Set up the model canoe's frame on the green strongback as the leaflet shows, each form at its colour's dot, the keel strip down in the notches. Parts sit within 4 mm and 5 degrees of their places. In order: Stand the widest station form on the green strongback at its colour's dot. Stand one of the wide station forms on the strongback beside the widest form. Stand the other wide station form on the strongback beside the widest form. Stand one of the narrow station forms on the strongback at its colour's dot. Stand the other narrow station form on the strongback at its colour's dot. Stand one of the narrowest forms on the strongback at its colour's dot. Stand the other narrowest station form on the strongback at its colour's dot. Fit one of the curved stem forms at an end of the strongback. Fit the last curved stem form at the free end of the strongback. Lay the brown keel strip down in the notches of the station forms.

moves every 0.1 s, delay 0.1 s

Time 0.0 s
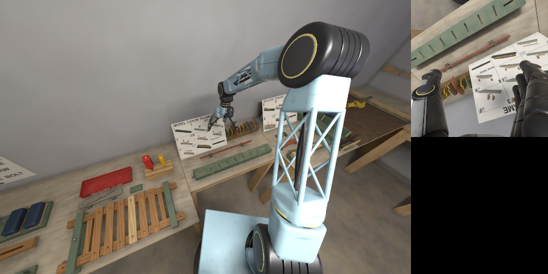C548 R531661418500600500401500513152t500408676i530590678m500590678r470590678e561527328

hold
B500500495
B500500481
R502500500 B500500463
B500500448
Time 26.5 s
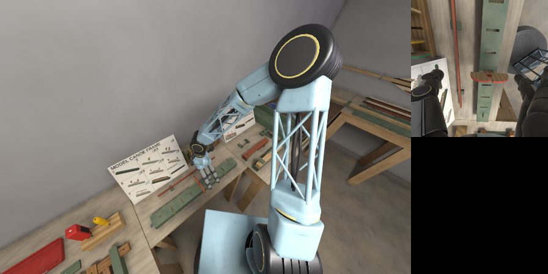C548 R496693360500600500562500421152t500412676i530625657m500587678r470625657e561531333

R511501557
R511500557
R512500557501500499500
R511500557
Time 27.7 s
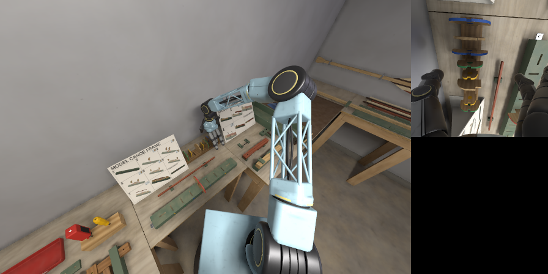C548 R509696428500600499562499422152t500412676i530625657m500587678r470625657e575563359

R503535521e501533519
R502539509
R500539503
R499535500
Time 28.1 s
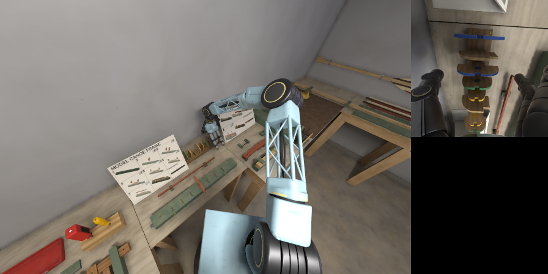C548 R510712434500600499562499422152t500412676i530625657m500587678r470625657e575576366

R499528499
R500517499
R500507499
hold
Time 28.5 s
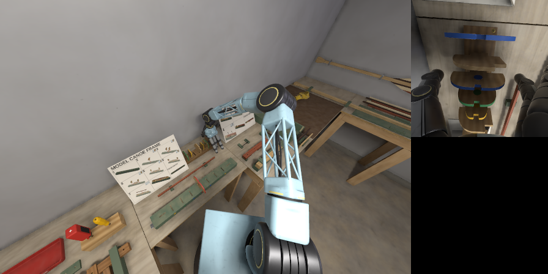C548 R510720434500600500562500422152t500412676i530625657m500587678r470625657e573580368

hold
R500500500m500499500
R499501500t500504500m500496500
Rt500507500m500492500
Rt500510500m500490500
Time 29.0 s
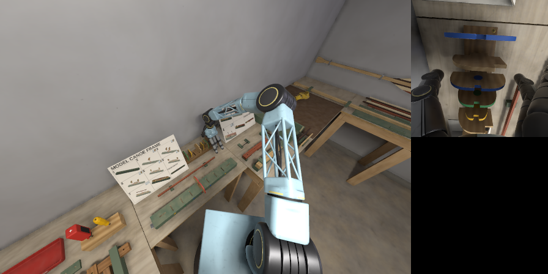C548 R510720434500600500562500422149t500412676i530625657m500585678r470625657e573580368

Rt500510500m500490500
Rt500508500m500490500
Rt500506500m500490500
Rt500506500m500489500
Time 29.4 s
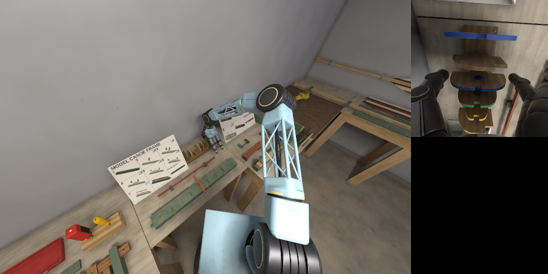C548 R510720434500600500562500422123t500425676i530625657m500571678r470625657e573580368

Rt500507499m500495500
Rt500507499m500495500
Rt500501500m500499500
Rt500505501i500497503m500482500r500497503
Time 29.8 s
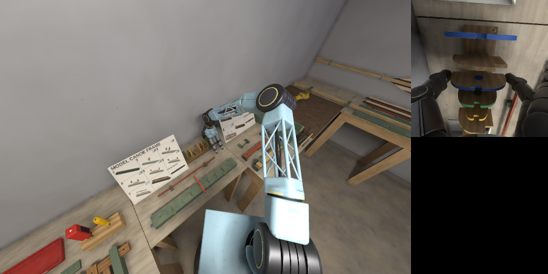C548 R510720434500600500562500422111t500431676i530625657m500564678r470625657e573580368

Rt500517502i500494505m500465497r500494505
Rt500527501i500493506m500454494r500493506
Rt500528501i500492506m500457494r500492506
Rt500531499i500492506m500457493r500492506
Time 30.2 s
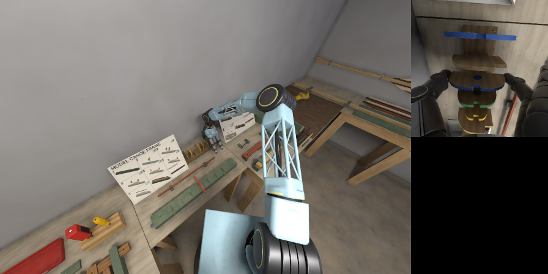C548 R510720434500600500562500422107t500430676i530619662m500560678r470619662e573580368

Rt500527500i500492506m500461495r500492506
Rt500524500i500492505m500465496r500492505
Rt500520500i500492505m500469497r500492505
Rt500518500i500492505m500473498r500492505
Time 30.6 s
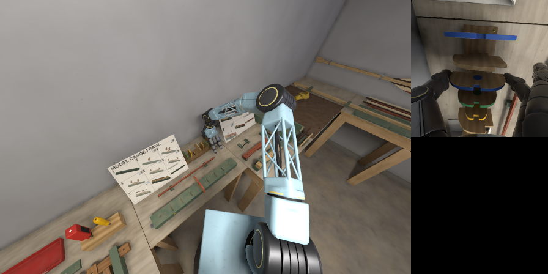C548 R510720434500600500562500422107t500430676i530608669m500560678r470608669e573580368

R500499500t500515501i500492505m500476499r500492505
R500491500t500514501m500478499
R500481500t500513501i500497501m500479499r500497501
R500471500i500499500m500480499r500499500
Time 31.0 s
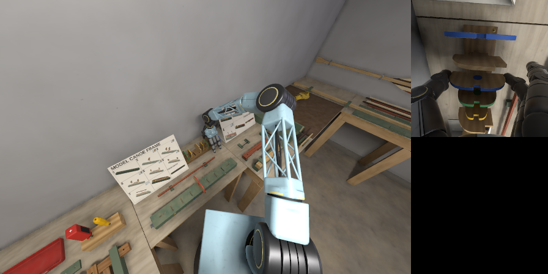C548 R510718434500600500562500422108t500430676i530600675m500561678r470600675e574578367

R500465500t500512501i500499500r500499500
R499457499t500515501i500497501m500476499r500497501
R498450496t500524500i500498501m500464496r500498501
R495450484499500500500t500532499i500498501m500454492r500498501
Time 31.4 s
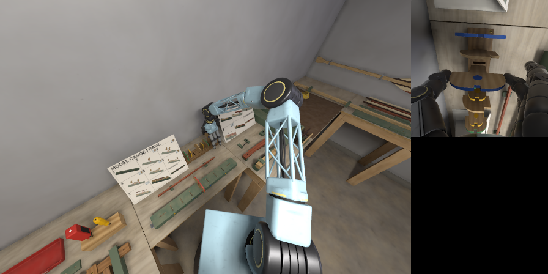C548 R510703434500600501562500422108t500430676i530597675m500561678r470597675e575567361

R491457471m500453492
R487473458t500532500i500498501r500498501
R484487450m500453492
R483497445t500532499
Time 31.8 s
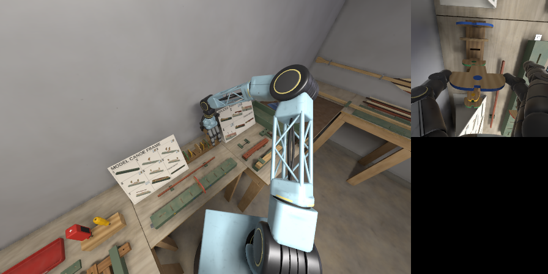C548 R506688421500600501562500421107t500430676i530596676m500560678r470596676e575553353

R483499444
R483500444
R483500445
R483500445
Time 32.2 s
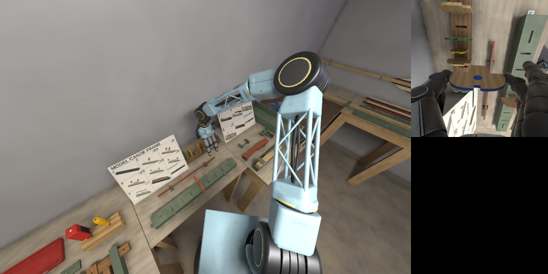C548 R500687401500600501562500421107t500430676i530596676m500560678r470595676e572545347

R483500445
R483500445
R483500445
R482499445
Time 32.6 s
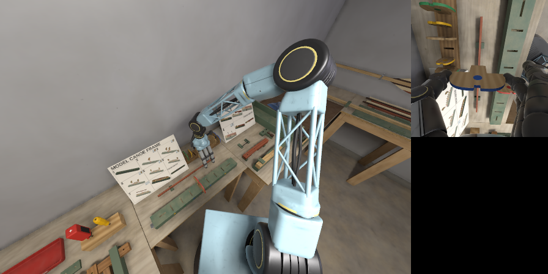C548 R492687376500600501562500421106t500431676i530595676m500560678r470595676e563535337

R483499445
R483500444
R483501445
R483502446
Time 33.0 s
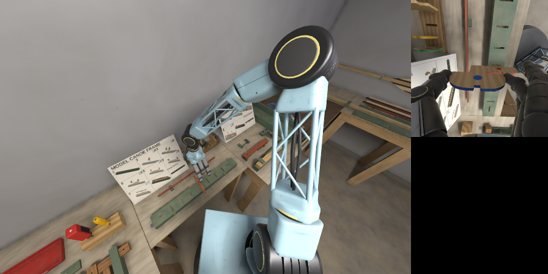C548 R485687353500600501562500421106t500431676i530595676m500560678r470595676e554528330

R485505448
R487515455
R489526465
R493534478
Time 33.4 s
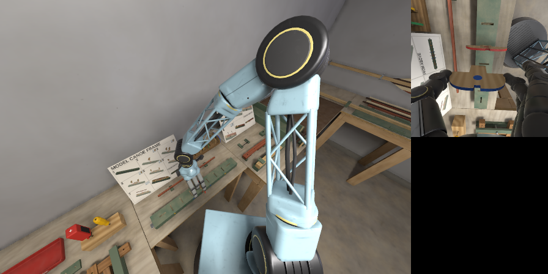C548 R480690336501600501562500421106t500431676i530595676m500560678r470595676e545526326

R497537488
R500532496
R500525499
R500514500
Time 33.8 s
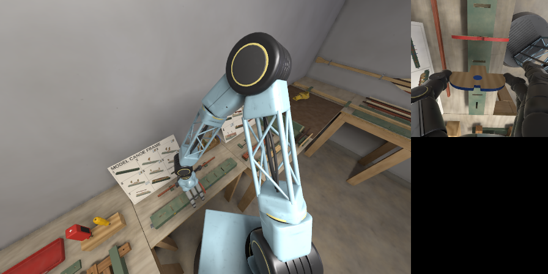C548 R478706329501600500562500421106t500430676i530595676m500560678r470595676e530534332

hold
hold
R501499500
hold
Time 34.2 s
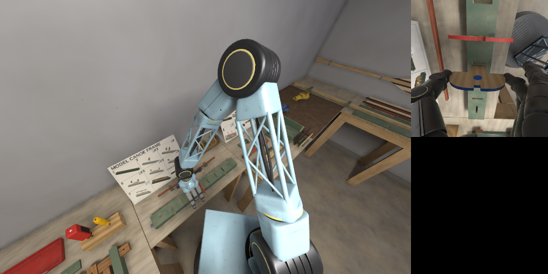C548 R478708329500600500562500421106t500430676i530595676m500560678r470595676e529535333

R502501500500500501500
R503502500
R504503500501500501500
R503503500
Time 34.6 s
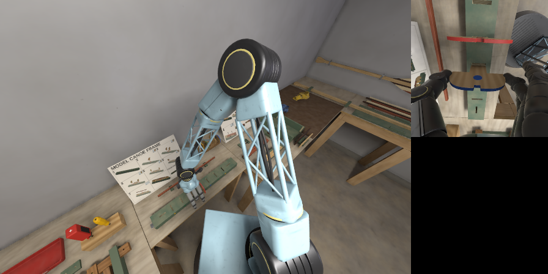C548 R479709329500600500562501421106t500430676i530595676m500560678r470595676e529535333

R502504500
R502504500
R501505500
R500505500
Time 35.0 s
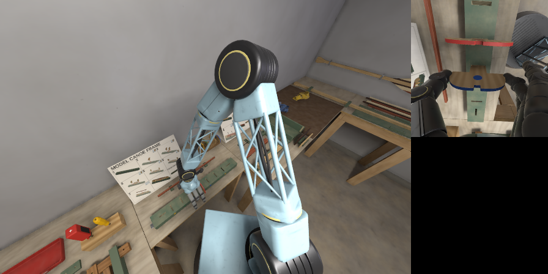C548 R479711329499600501562501421106t500430676i530595676m500560678r470595676e526535332

R500506500
R500506500
R500505500
R500505500
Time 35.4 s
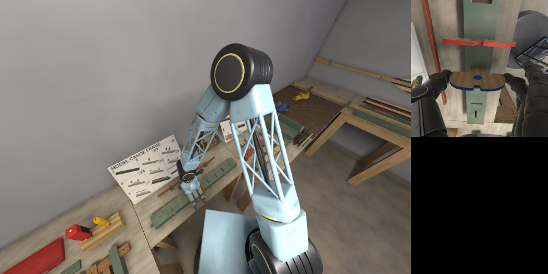C548 R479713329499600501562501421106t500430676i530595676m500560678r470595676e524537333

R501505500
R500505500
R500505499
R500505500
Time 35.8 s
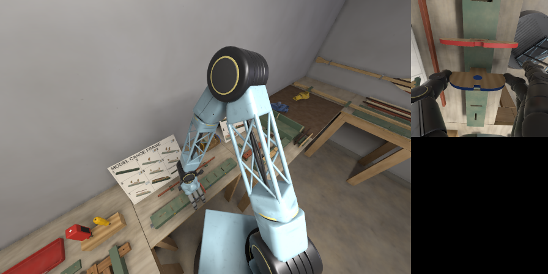C548 R479715329499600501562501421106t500430676i530595676m500560678r470595676e522538333

hold
R501501500
hold
hold
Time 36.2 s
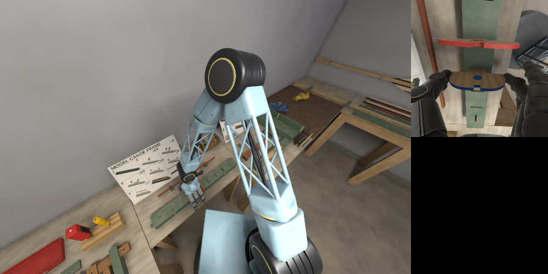C548 R479716329499600501562502421106t500430676i530595676m500560678r470595676e521539334

Rt500524500m500464496
Rt500508501m500487500
Rt500499500m500500501
Rm500501500
hold
Rt500500501m500500499
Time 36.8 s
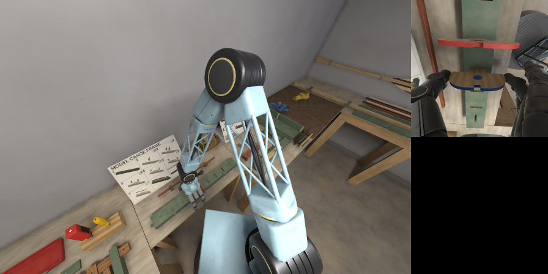C548 R480716329499600501562501421111t500428676i530595676m500563678r470595676e521539334

Rt500498501m500502500
Rt500492500i500510495m500508500r500510495
Rt500488500i500517491m500513501r500517491
Rt500491499i500517490m500511500r500517490
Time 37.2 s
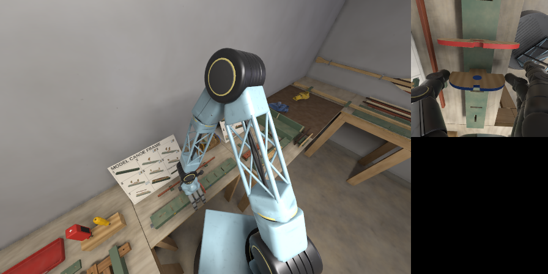C548 R480716329499600501562501421126t500421676i530604672m500570678r470604672e521539334

Rt500496500i500513491m500506500r500513491
Rt500501500i500507495r500507495
Rt500502500i500508493r500508493
Rt500503500i500506495r500506495
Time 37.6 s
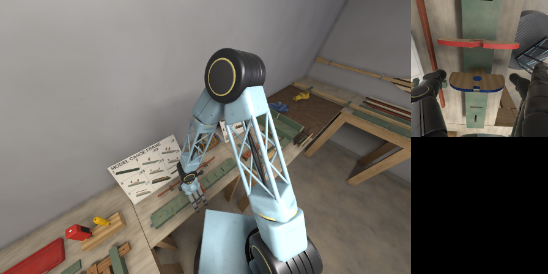C548 R480716329499600501562501421135t500418676i530616664m500576678r470616664e521539334

Rt500503500i500508493r500508493
hold
Rt500502500i500505496r500505496
hold
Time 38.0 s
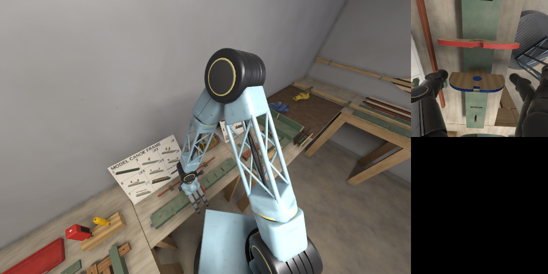C548 R480716329499600501562501421132t500421676i530623658m500576678r470623658e521539334

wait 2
R500498500
R500487500
R500474500
R502461504e536477486
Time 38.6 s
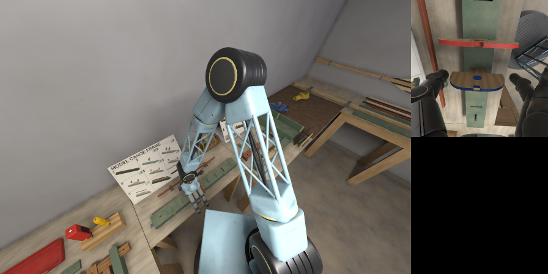C548 R480713329499600501562501421131t500422676i530625657m500576678r470625657e526535332

R504455509e542475482
R509460523501500499500e544481488
R515470539501500498500e542491498
R520483551501500497500e534501507
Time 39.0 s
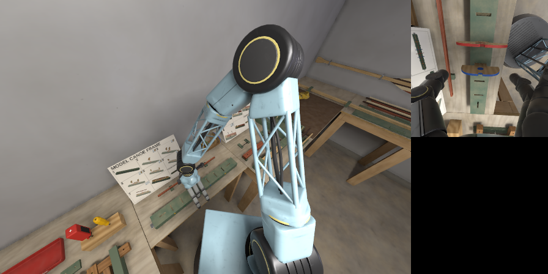C548 R482696336500600503562502421131t500422676i530625657m500576678r470625657e542527327

R521493556501500497500e526507513
R522500556502500497500e520511516
R522501557503500497500e517511516
R523500557503500496500
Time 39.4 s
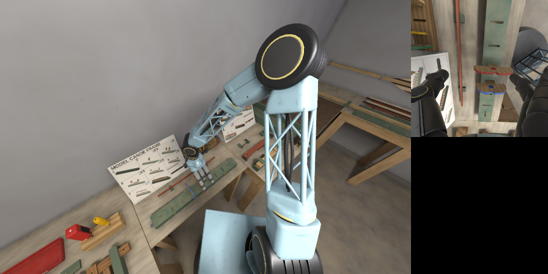C548 R490693358504600504562501422131t500422676i530625657m500576678r470625657e552531333

R523500557503500496500
R522501556503501497500
R522501556503501497500
R522500556503500497500
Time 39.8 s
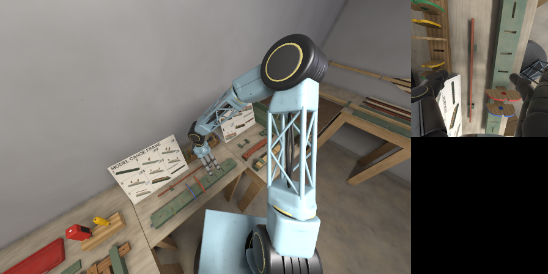C548 R499694381509599507562500421131t500422676i530625657m500576678r470625657e558537339

R522500557503500497500
R522500556503500497500
R522500556504500496500
R522500556504500496500
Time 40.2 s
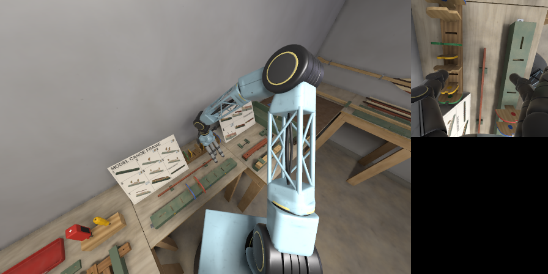C548 R508694404513599509562499422131t500422676i530625657m500576678r470625657e562544346

R522500556503500497500
R522500556503500497500
R522501555503500497500
R520507552504500497500
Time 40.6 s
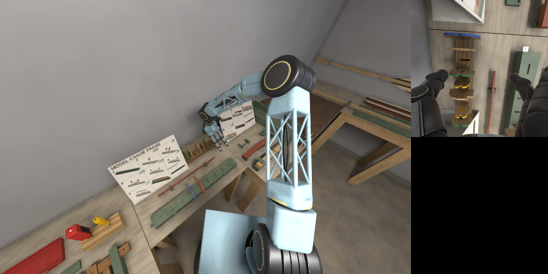C548 R517694427517598512562499422131t500422676i530625657m500576678r470625657e565553353

R518516548504500497500
R514528535
R508536522502500498500
R504540510
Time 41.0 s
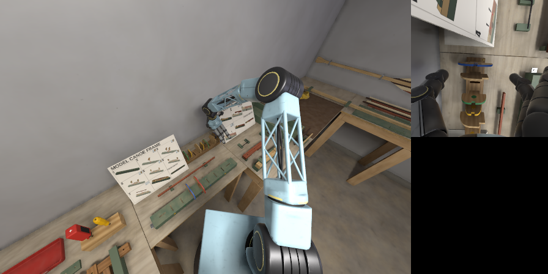C548 R524701444520597515562499422131t500422676i530625657m500576678r470625657e564565361

R500540503
R500536500
R499529499
R500518500
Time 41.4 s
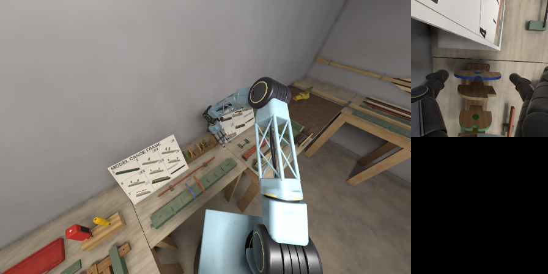C548 R525717446521597515562499422131t500422676i530625657m500576678r470625657e561574366

hold
hold
hold
R500500500500500501500m500499500
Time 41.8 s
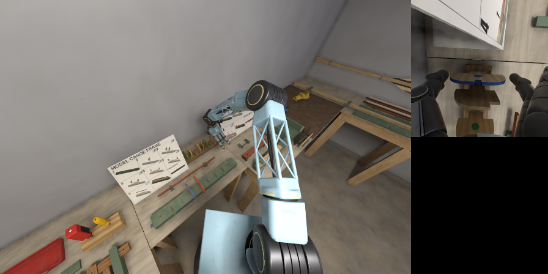C548 R525720446521596516562499422131t500422676i530625657m500576678r470625657e561575367

Rt500503500m500496500
Rt500507500m500492500
Rt500510500m500490500
Rt500510500m500489500
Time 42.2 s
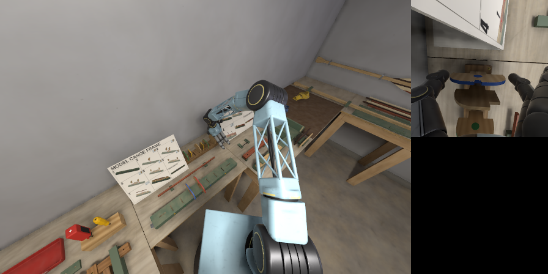C548 R525720446520597516562500422124t500425676i530625657m500572678r470625657e561575366

Rm500495500
R500500500t500495500m500499500
Rt500505501i500498502m500484500r500498502
Rt500518501i500495505m500467498r500495505
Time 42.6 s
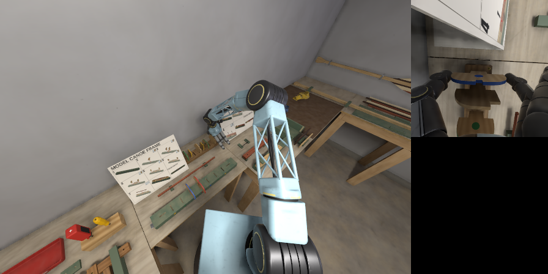C548 R525720446520597516562500422111t500430676i530625657m500564678r470625657e561575366

Rt500529500i500491508m500456494r500491508
Ri500491507r500491507
Rt500531499i500492506m500455493r500492506
R500498500t500527499i500492506m500460494r500492506
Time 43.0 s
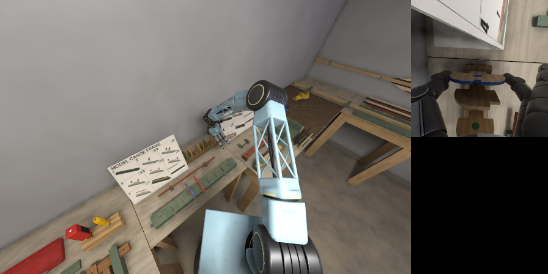C548 R525720446520597516562500422107t500430676i530615665m500560678r470615665e561575367

R500490500t500525500i500492505m500463496r500492505
R500481500t500521500i500492505m500467497r500492505
R500472500t500519501i500495503m500471498r500495503
R500466500t500517500i500494503m500474498r500494503e508482490
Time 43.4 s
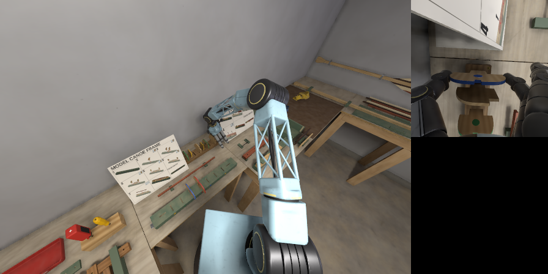C548 R525715446520597516562500422107t500431676i530606671m500561678r470606671e562571364

R500456499t500516501m500476499
R499450495t500515501i500495502m500478499r500495502
R497450484t500514501i500495502m500479499r500495502
R493458470i500495502m500480499r500495502
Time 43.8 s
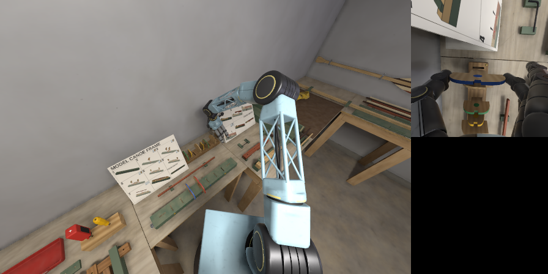C548 R524697445520597516562500422107t500430676i530600674m500561678r470600674e565558357

R491472457t500515501i500496502m500477499r500496502
R489486448t500522501i500499500m500466497r500499500
R488496444t500531500m500455493
R487499444t500532499m500453492
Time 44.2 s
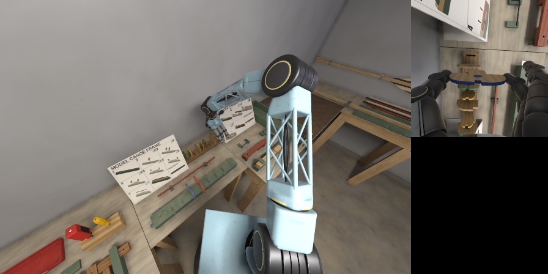C548 R521687427520597517562501422107t500430676i530596676m500561678r470596676e563544346

R488500443t500532499i500499501r500499501
R488500443
R488500443
R487500444
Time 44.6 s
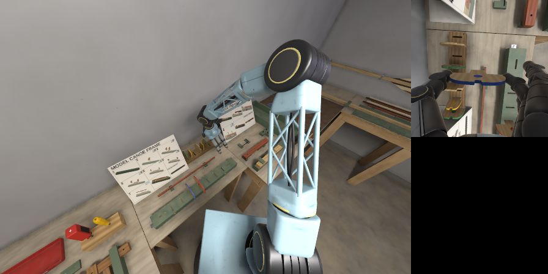C548 R516687404520596517562501422106t500431676i530595676m500561678r470595676e559534337

R487500443e491484481
R488500443e491485481
R488500443e489485480
R488501444498500500500e486486480
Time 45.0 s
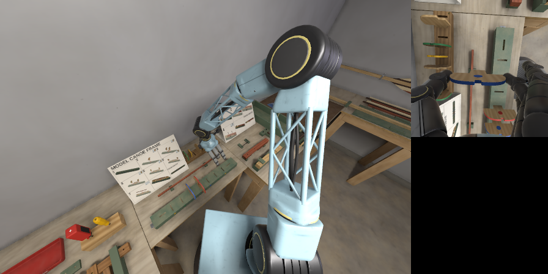C548 R511687380520596517562501422106t500431676i530595676m500561678r470595676e554527328

R487502444e485488482
R489505447
R490515454
R492527463
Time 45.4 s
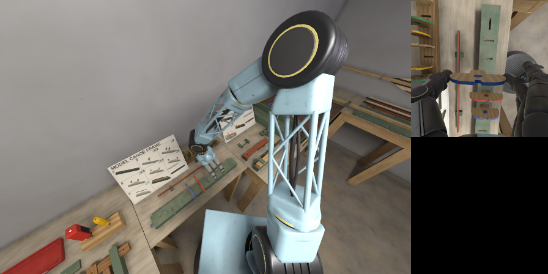C548 R506688358520597516562500422106t500431676i530595676m500561678r470595676e546523322

R495535477
R498537488
R500533496
R500526498
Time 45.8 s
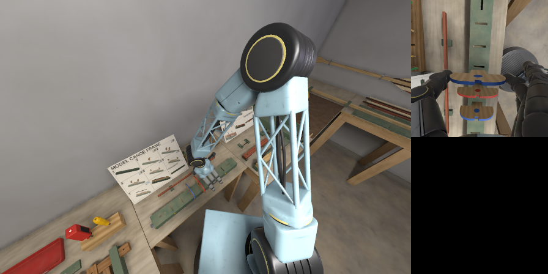C548 R504702350521597515562499422106t500431676i530595676m500561678r470595676e537531331

R500514500
hold
hold
hold
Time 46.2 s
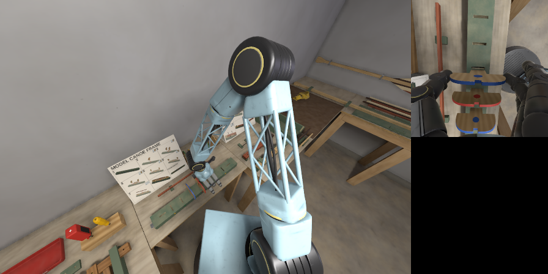C548 R505707350521597515562499421106t500431676i530595676m500561678r470595676e535534333

R500500500
R502501501
R503503501
R504504502
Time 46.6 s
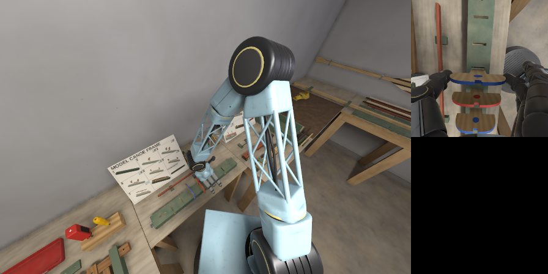C548 R505707350520597515562499422106t500431676i530595676m500561678r470595676e535534333

R503504502
R502504502
R501504501
R500505500
